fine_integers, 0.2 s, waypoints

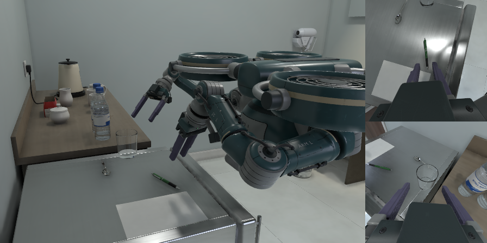R 338 -417 136, 66 41 -63, 53 -85 0, 80. L 325 -70 117, 17 -45 -87, -94 -35 0, 30. Camera 623 683 473, -36 -88 -30, -93 38 1
33838,-41695,13553,-25443,-7234,-12084,8000,32486,-7026,11730,22956,-15896,5933,2982

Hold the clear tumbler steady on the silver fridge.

33831,-41691,13458,-25438,-7232,-12081,8000,32480,-7037,11660,22959,-15906,5924,2982
